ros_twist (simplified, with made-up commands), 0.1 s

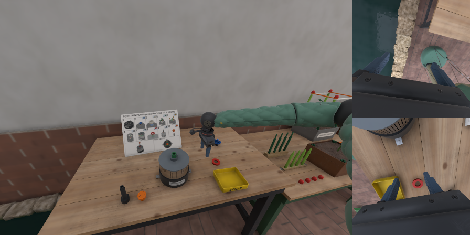R 684 -314 130, 0 0 -100, 100 -1 0, 64. L 387 578 342, 0 0 -100, 0 -100 0, 110. Base. Camera 148 -18 641, 88 -19 -44, -21 -98 0

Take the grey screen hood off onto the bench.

right_twist: {linear: {x: -0.023, y: 0.213, z: 0.095}, angular: {x: 0.00, y: 0.00, z: 0.00}}
right_gripper: {position: 0.064}
left_twist: {linear: {x: 0.000, y: 0.000, z: 0.000}, angular: {x: 0.00, y: 0.00, z: 0.00}}
left_gripper: {position: 0.110}
cmd_vel: {linear: {x: 0.000, y: 0.000}, angular: {z: 0.00}}
